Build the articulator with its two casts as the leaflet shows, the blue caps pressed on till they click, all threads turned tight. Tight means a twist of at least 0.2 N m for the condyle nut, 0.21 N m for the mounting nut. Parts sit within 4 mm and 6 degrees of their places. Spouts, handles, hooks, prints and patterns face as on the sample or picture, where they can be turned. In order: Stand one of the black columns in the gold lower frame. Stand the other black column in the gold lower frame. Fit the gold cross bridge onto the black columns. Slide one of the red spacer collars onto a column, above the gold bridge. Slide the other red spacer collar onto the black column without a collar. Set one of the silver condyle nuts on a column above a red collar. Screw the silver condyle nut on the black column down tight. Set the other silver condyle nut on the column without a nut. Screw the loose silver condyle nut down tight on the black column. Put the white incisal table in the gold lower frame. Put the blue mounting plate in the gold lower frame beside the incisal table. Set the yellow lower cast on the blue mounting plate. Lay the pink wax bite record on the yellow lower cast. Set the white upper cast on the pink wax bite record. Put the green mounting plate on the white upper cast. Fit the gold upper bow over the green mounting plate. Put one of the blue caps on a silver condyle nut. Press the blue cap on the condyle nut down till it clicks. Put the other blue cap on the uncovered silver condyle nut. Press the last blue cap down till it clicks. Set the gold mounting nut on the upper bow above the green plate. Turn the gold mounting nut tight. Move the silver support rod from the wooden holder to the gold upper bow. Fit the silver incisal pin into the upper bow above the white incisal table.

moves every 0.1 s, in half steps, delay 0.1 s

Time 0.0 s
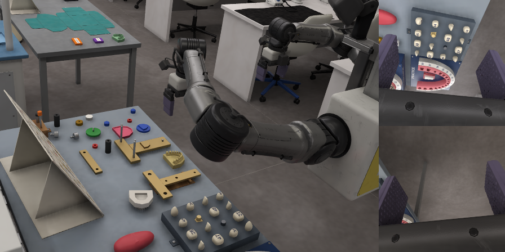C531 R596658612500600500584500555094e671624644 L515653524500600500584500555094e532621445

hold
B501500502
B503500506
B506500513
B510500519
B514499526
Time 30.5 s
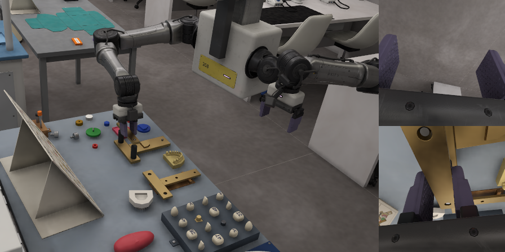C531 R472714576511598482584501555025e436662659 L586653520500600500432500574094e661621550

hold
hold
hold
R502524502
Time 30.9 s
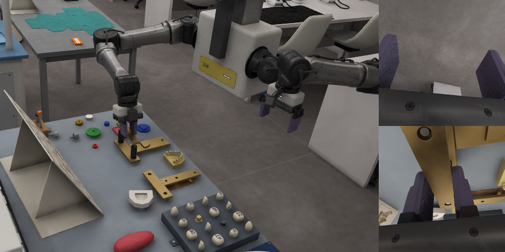C531 R472714576511598482584501555025e436662659 L586653520500600500432500574094e661621550

R502508502
R500492500
R500476500
R500462498
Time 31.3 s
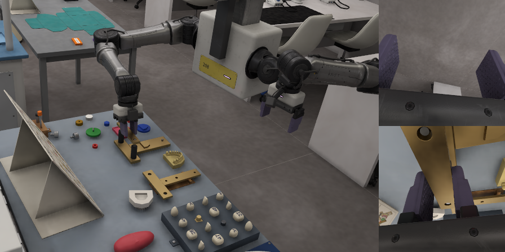C531 R472713576511598483584501554025e436662659 L586653520500600500432500573094e661621550

R500464500
R500478500
hold
hold
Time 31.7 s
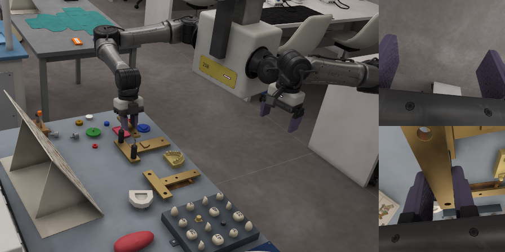C531 R472707576511598483584501554025e436659659 L586653520500600500432500573094e661621550

hold
R500512500502500502500
R500524500504500502500
R502528500
R500524500
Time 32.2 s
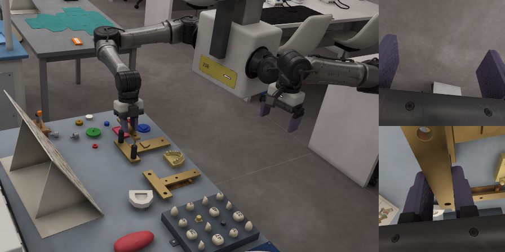C531 R472710576510598484584500554025e436660658 L586653520500600500432500574094e661621550

R500520500
R498522502
R500524502504500502500
hold
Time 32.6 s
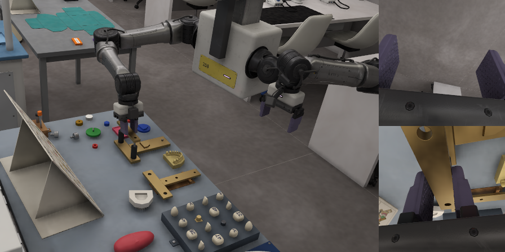C531 R472712575511598483584501555025e436661659 L586653520500600500432500574094e661621550

hold
R500508502
R500494502
R500482502
R500472502e498476500
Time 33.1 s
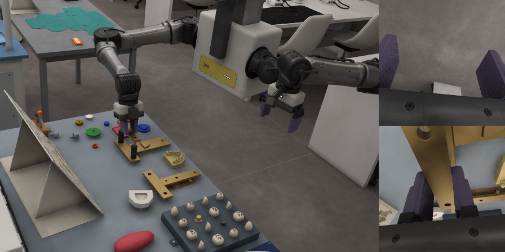C531 R472711576510598485584500555025e436661658 L586653520500600500432500574094e661621550

R498480500
R498492500
hold
hold
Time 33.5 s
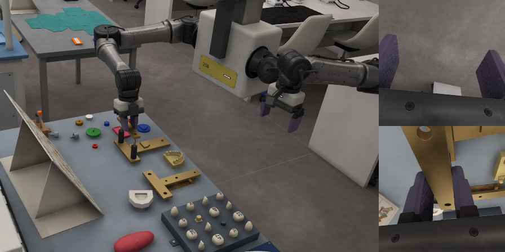C531 R472708576510598485584500555025e436658658 L586653520500600500432500574094e661621550

R500510498
R502520498
R502524500
R500522500500500502500
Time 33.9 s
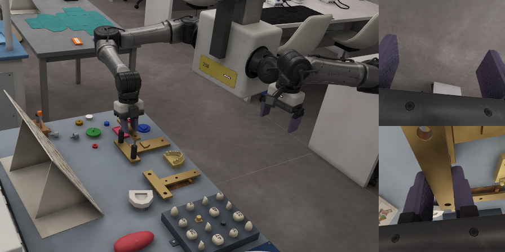C531 R472711575510598485584500555025e436659658 L586653520500600500432500574094e661621550

R498520500
R500522502
R500522502
hold
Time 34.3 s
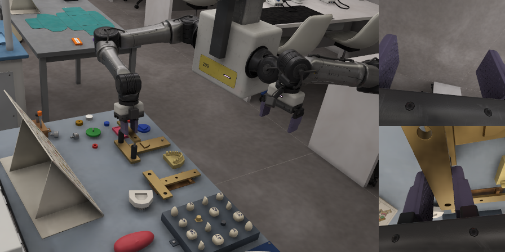C531 R472712575510598483583501555025e436660658 L586653520500600500432500574094e661620550

hold
R500508502
R500494502
R500482502
R500472500502500500500
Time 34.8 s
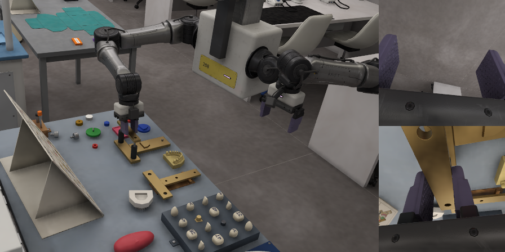C531 R472711575509598485584501555025e436660658 L586653520500600500432500574094e661621550

R500480500
R500492500
hold
hold
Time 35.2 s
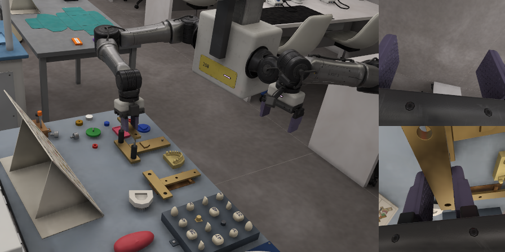C531 R472708575509598485584500555025e436658658 L586653520500600500432500574094e661621550

R496506502
R496516504
R498522504
R500520502
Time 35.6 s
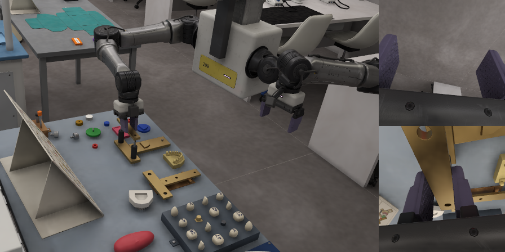C531 R472711576509598485584500555025e436660658 L586653520500600500432500574094e661621550

R498518500
R498518500
R500518500
R500516500
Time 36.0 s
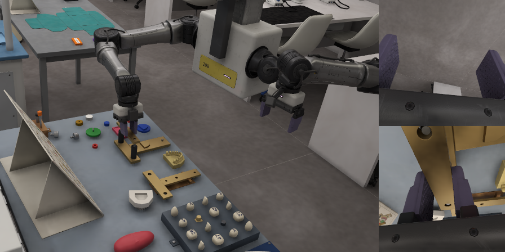C531 R472714576510598485584500555025e436661658 L586653520500600500432500574094e661621550

R500512500500500500500
hold
hold
hold
R500512500
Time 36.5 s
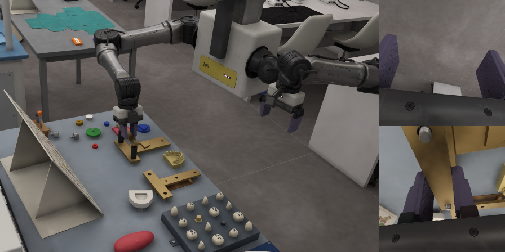C531 R472716576510598485584500555025e437662658 L586653520500600500432500574094e661621550

R500524500
R500522500
R500508500
hold
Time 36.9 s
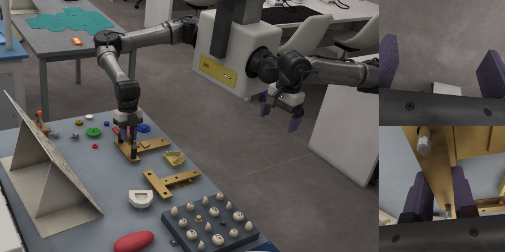C531 R472719576510598484584501555025e437664658 L586653520500600500432500574094e661621550

hold
R500502502502500500512
hold
hold
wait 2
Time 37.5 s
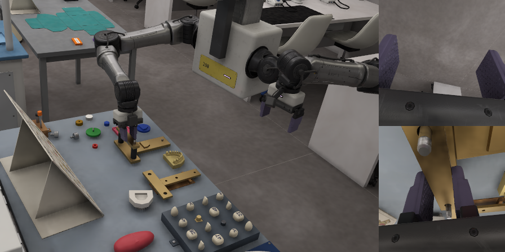C531 R472719576510598484584500555025e437664659 L586653520500600500432500574094e661621550

hold
R500496498500500500503
R498482498
R494466500500502502500
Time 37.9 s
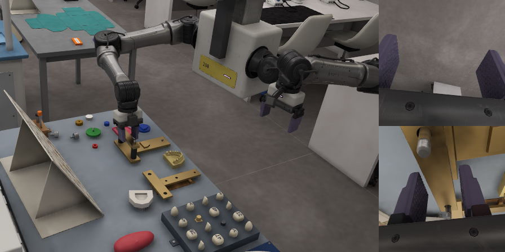C531 R472719576510598485584500555040e437664658 L586653520500600500432500574094e661621550

R472456505502506504500
R446458509506512504500
R420466514510516504500
R406480516510516506500
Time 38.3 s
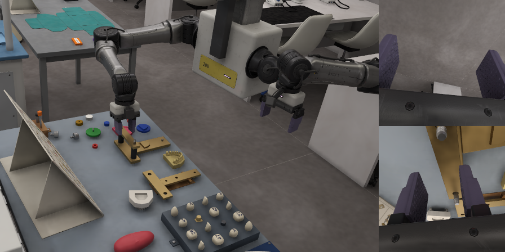C531 R466712577507599486586501551040e435660660 L586653520500600500432500574094e661621550

R402504516510516506500
R410530516510518506500
R428558514512518504500
R450574509510516504500
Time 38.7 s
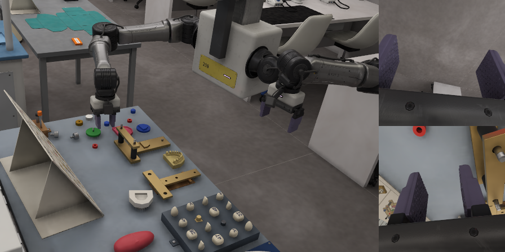C531 R445713581502600494592500539040e434659664 L586653520500600500432500574094e661621550

R474570505508514504500
R490552502506510504500
R498526500
R500508500
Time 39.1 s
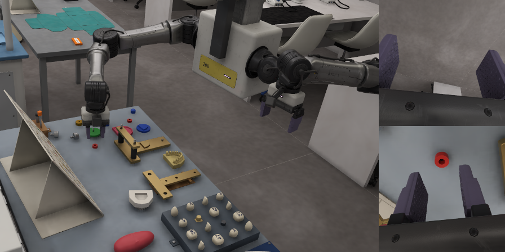C531 R440725582500600500595500531040e435664662 L586653520500600500432500574094e661621550

R500500500
hold
R500504500
R500524500
R500544500
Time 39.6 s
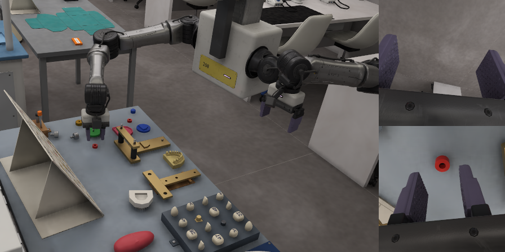C531 R440726582500600500595500531040e435665662 L586653520500600500432500574094e661621550

R502550500
R502540500
R500522500
R498508500
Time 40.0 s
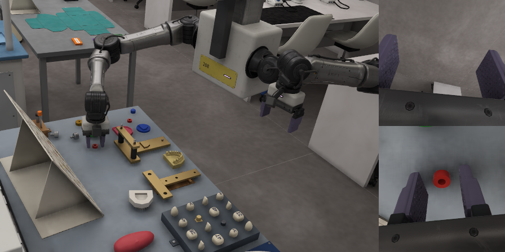C531 R440735582500600500595500531040e436669661 L586653520500600500432500574094e661621550

hold
R500500500500500500460
hold
hold
hold
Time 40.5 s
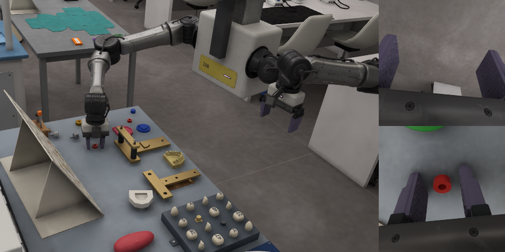C531 R440736582500600500595500531040e437670661 L586653520500600500432500574094e661621550

hold
hold
hold
hold
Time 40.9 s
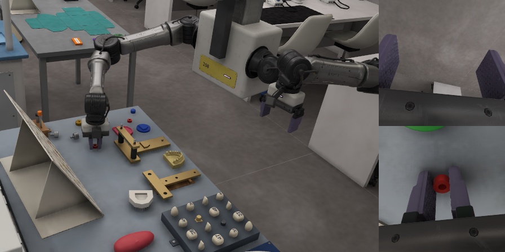C531 R440736582500600500595500531018e437670661 L586653520500600500432500574094e661621550

hold
hold
R502474498500502500500e496480500
R508446496500506500500e494468498
R526424489500510500500e496460492
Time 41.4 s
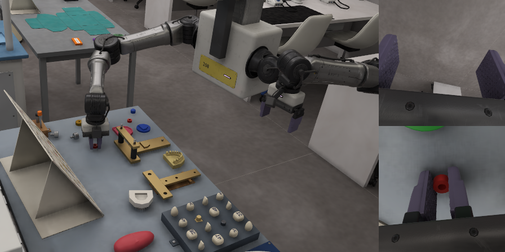C531 R440735582500600500595500530018e436669661 L586653520500600500432500574094e661621550

R546422481500514500500e502458482
R567426472500514500500
R579436468500514500500
R587446466502516498500
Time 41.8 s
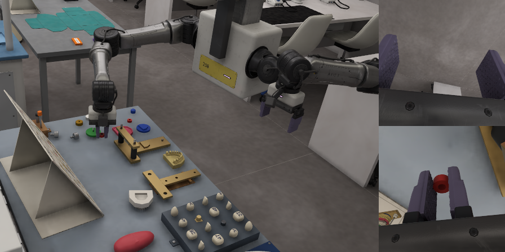C531 R451717577499600500598501521018e437659656 L586653520500600500432500574094e661621550

R591454464502516498500
R591464462500516500500
R589474464500514500500
R573488470500512500500
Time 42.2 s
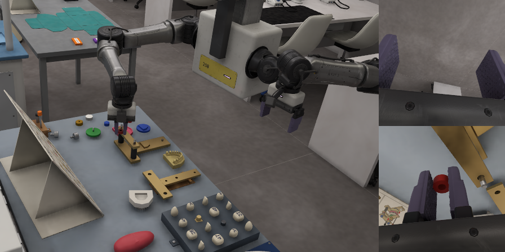C531 R467709571500600500599500511018e442656648 L586653520500600500432500574094e661621550

R550502481500508500500
R524506491
hold
hold
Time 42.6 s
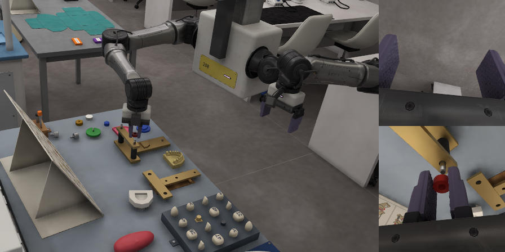C531 R478708566499600500600501505018e447655641 L586653520500600500432500574094e661621550

hold
R500510500
R500520502498500500500
R500524502
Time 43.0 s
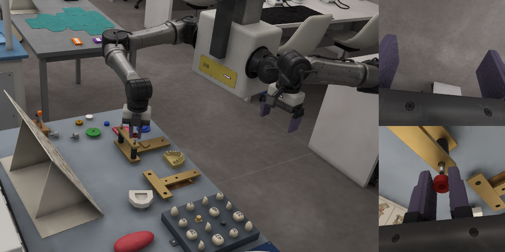C531 R478709566500600500600500505018e447656641 L586653520500600500432500574094e661621550

R498520500
R498520500
R500520500
R500520500
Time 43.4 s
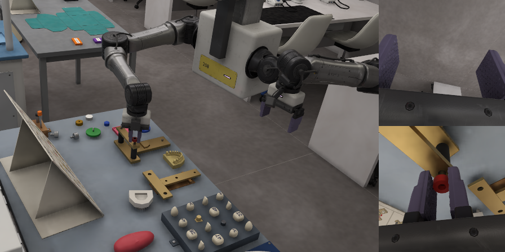C531 R478714566500600499600500505018e447659642 L586653520500600500432500574094e661621550

R500520500
R500522500
hold
hold
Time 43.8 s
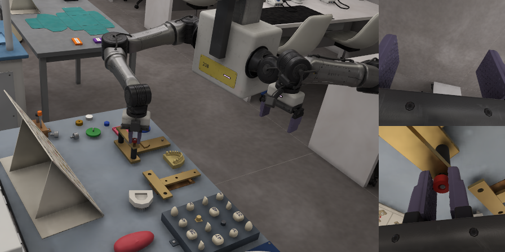C531 R478714566500600499600500505018e447659642 L586653520500600500432500574094e661621550

R500514500
R500508500
R500506500
R500508500
R500516500
R500522500
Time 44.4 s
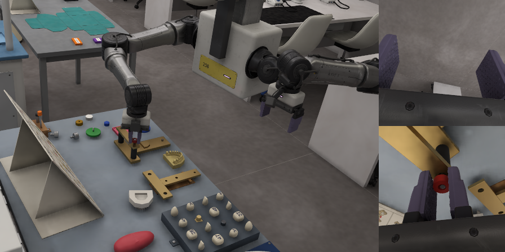C531 R478714566500600499600500505018e447659642 L586653520500600500432500574094e661621550

R500524500
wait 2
R500504500
R500486500
R500470500
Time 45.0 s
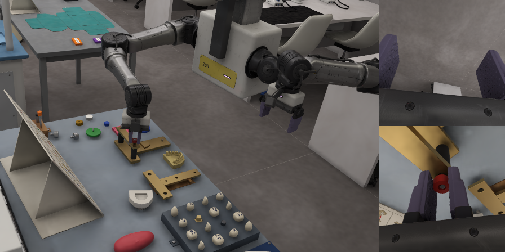C531 R478714566500600499600500505018e447659642 L586653520500600500432500574094e661621550

R500460500
R498472500
R500490500
hold
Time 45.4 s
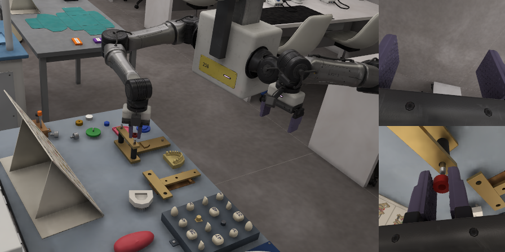C531 R478708566499600499600501505018e446656642 L586653520500600500432500574094e661621550

hold
R500510498
R502520498
R502526500
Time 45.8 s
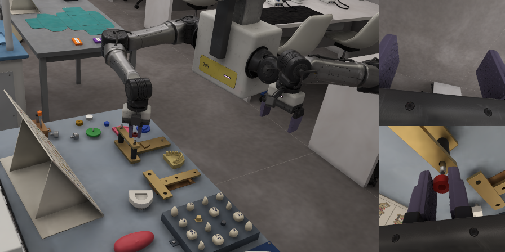C531 R478709566500600499600501505018e447656642 L586653520500600500432500574094e661621550

R502522500
R500520500
R500518500
R500512500
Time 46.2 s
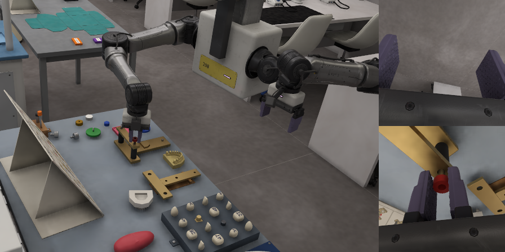C531 R478714566499600499600501505018e447659641 L586653520500600500432500574094e661621550

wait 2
R500514500
R500520500
R500522500
hold
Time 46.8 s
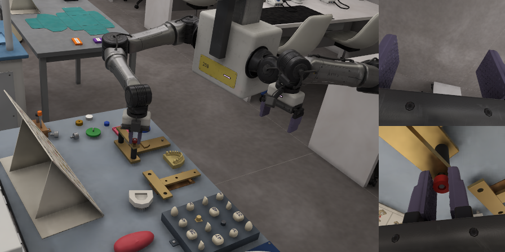C531 R478714566500600499600500505018e447659641 L586653520500600500432500574094e661621550

R500522500
hold
R500520500
R500514500
R500508500
R500506500
R500508500
R500514498
R500522498
